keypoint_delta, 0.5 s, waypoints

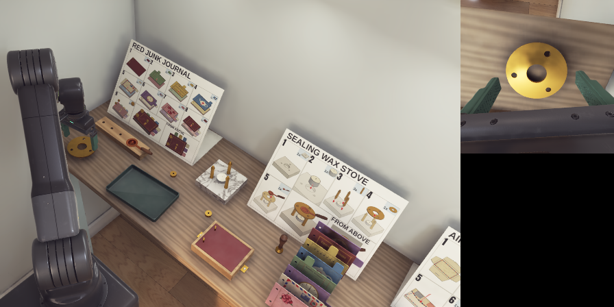R -383 1165 1072, 0 100 0, -89 0 45, 110. Base. Camera 1218, 9 73 67, 99 -12 0

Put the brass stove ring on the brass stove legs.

R501530500504501498495501502 B500500500
